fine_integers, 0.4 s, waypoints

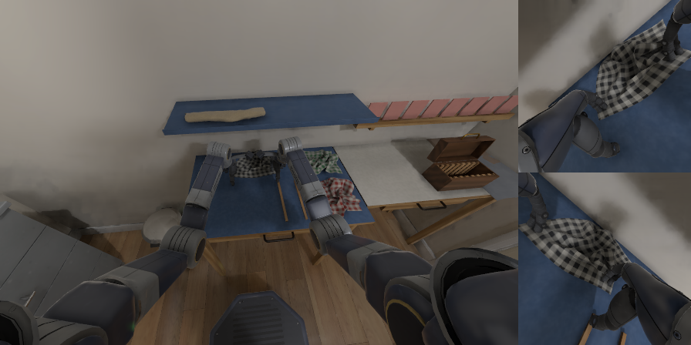R 634 -138 823, -18 2 -98, 98 4 -18, 70, tips 15 5 124, 24 90 125, 6 89 126, -10 40 66, -21 39 60. L 635 61 823, -18 -2 -98, -98 4 18, 69, tips 15 -5 125, 24 -89 125, 6 -89 125, -10 -40 66, -21 -39 60. Base. Head -6 49. Camera 111 -8 1442, 66 -7 -75, -10 -100 0
63436,-13849,82344,-20738,-21551,1747,6981,1528,466,12431,2371,8957,12516,598,8937,12556,-978,4020,6641,-2136,3872,5957,63452,6058,82313,20804,-21526,-1724,6940,1506,-476,12457,2350,-8890,12520,635,-8941,12543,-1006,-4010,6601,-2140,-3937,5961,0,0,0,-993,8500

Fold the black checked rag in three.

63397,-13784,82126,-20664,-21529,1803,7069,1522,473,12431,2377,8951,12522,634,9117,12619,-974,4041,6643,-2120,3870,5951,63429,6073,82112,20784,-21471,-1796,7026,1518,-420,12458,2353,-8845,12559,622,-9034,12611,-1011,-4012,6605,-2108,-3939,5971,-1,1767,0,-1005,8500
